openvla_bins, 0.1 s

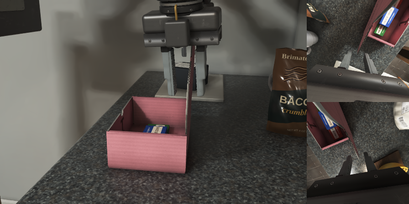R 53 -24 524, 10 91 39, 95 2 -30, 36. L 105 -134 863, 7 98 20, -100 7 1, 36. Base. Camera 333, 0 -95 -31

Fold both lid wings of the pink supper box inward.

128 128 130 129 126 129 64 128 129 126 129 130 129 65 128 128 128
